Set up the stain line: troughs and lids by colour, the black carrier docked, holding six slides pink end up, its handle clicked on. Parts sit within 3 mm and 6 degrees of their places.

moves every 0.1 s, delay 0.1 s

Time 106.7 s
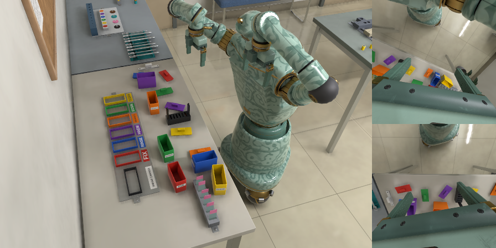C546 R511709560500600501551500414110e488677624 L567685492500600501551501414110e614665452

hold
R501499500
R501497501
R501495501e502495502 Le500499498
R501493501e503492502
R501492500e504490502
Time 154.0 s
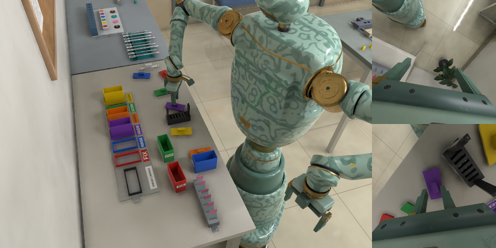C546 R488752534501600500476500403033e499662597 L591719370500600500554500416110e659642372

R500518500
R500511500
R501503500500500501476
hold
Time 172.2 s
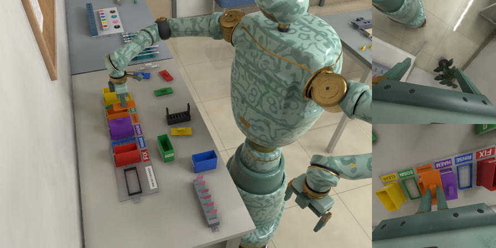C546 R431731505501600500529500404013e476671561 L590719370500600500554500416110e659642372

R487514506
R496509502
hold
hold
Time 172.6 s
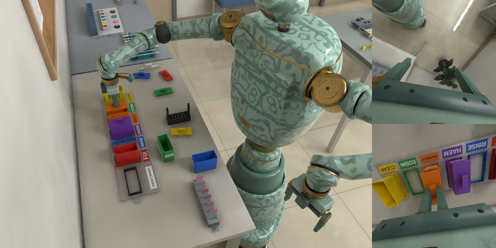C546 R424736509500600500530500405013e475674558 L590720370500600500554500416110e659642372

hold
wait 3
R501502500
R501506500500500501500
R501510500
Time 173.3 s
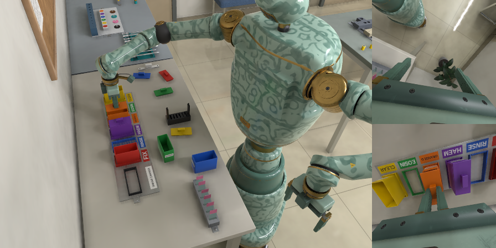C546 R424737509500600500530500405013e475674558 L590720370500600500554500416110e659642372

R501513500
R500511500
R500507500
R500503500
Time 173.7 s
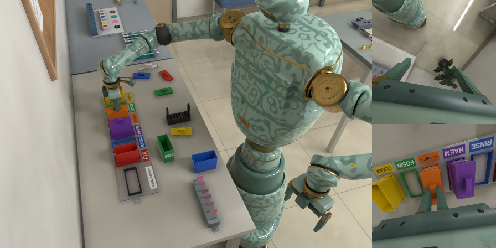C546 R424741508499600500530501405013e476676558 L590720370500600500554500416110e659642372

hold
hold
R500500500500500500500
hold
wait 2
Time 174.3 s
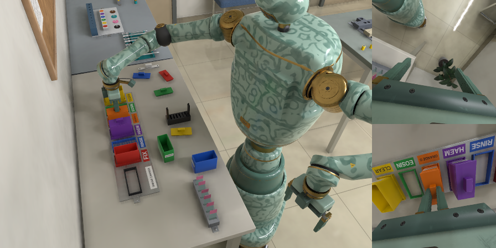C546 R424742508500600501530501405013e476676557 L590720370500600500554500416110e659642372

R500500501500500500511
hold
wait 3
R501495500500500501500
R502489499
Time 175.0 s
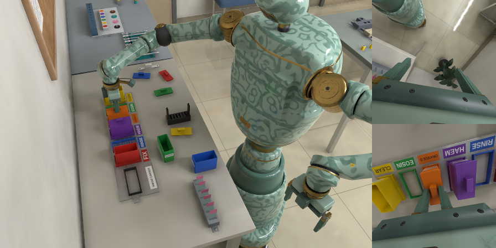C546 R424742508500600501530501405024e476676557 L591720370500600500554500416110e659642372

R509483493500493500500
R519480484500485500540
R527484477500478500500
R532491474500473500500
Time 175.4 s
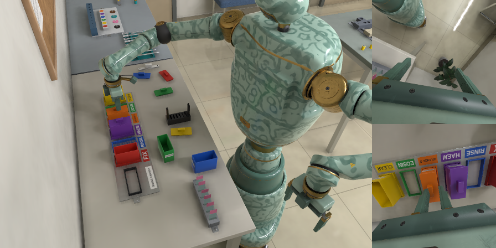C546 R428736505499600500540501408035e476674559 L590719370500600500554500416110e659642372

R534497472500471500500
R534500471500472500500
R535501471500472499500
R535502471500471499500
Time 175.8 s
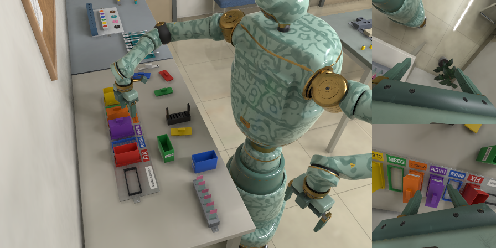C546 R441734494498600500572501431064e475675558 L591720370500600500554500416110e659642372

R535502471500471499500
R534503471500472500500
R534503471500472500500
R535503471500472500500
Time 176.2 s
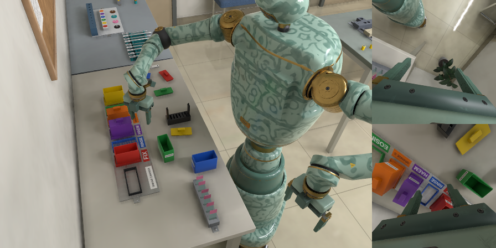C546 R456735482499600500594501467064e475678552 L590720370500600500554500416110e659642372

R535503471501472500500
R534505472501472500500
R532506473500473500500
R529507476500476500500
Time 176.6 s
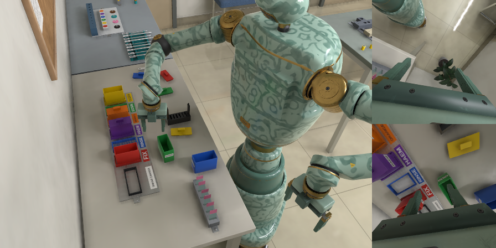C546 R470736470499600500600501508064e474682542 L591720370500600500554500416110e659642372

R521508482500483500500
R513508489500490500500
R506506496500495500500
R502502499
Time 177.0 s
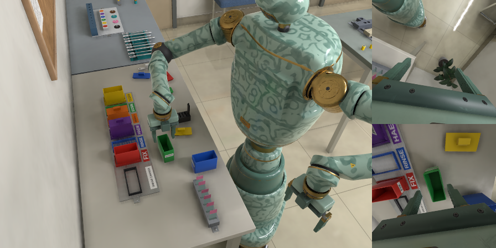C546 R480740462499600500594501534064e476685534 L591720370500600500554500416110e659642372

hold
hold
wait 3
R500504501500500499500
R501509501500499498500
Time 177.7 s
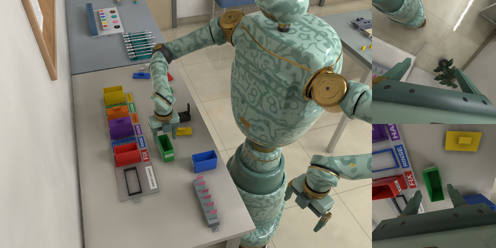C546 R480740462499600500594501535064e476686534 L591720370500600500554500416110e659642372

R501516501
R500520501
R500518500
R501512500
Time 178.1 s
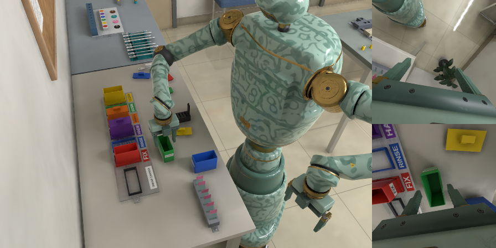C546 R480746462501600500593499536064e477689534 L591720370500600500554500416110e659642372

R501506500
R500502500500500500476
hold
hold
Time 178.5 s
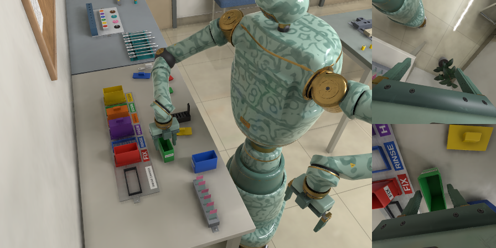C546 R480750462501600500593499536053e478691534 L591720370500600500554500416110e659642372

hold
R500498501
R500491501
R498482503500502500500
R492470508500506500500
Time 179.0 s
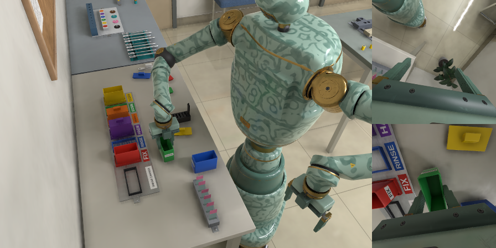C546 R480749462501600500593499536044e478690534 L590720370500600500554500416110e659642372

R485461516500511500500
R475460527500519500500e491475527
R467465536500525500500
R462472541500529499500
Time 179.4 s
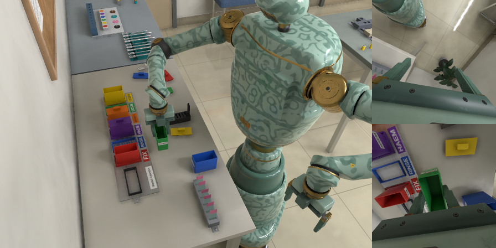C546 R474735468500600500598500521044e474681541 L591720370500600500554500416110e659642372

R460479543500530499500
R460484544501531500500
R461486543501530500500
R460487543501530500500
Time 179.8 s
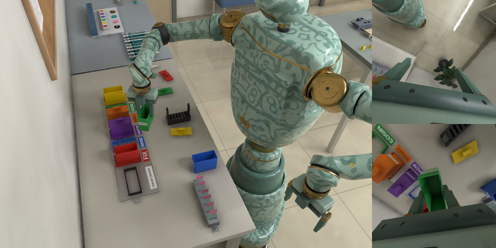C546 R458725486501600500597499478044e474672556 L590720370500600500554500416110e659642372

R460487543500530500500
R460487543500531501500
R460488543501530501500
R460494543501530500500
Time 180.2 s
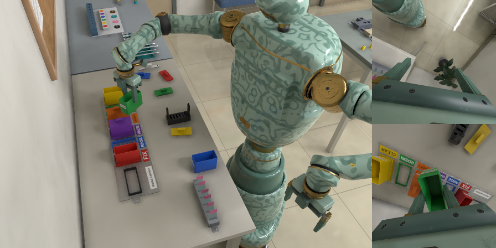C546 R441720503501600500578499438044e476667566 L590720370500600500554500416110e659642372

R461502542500530500500
R465519538500527501500
R470535533501523501500
R479546523501515501500
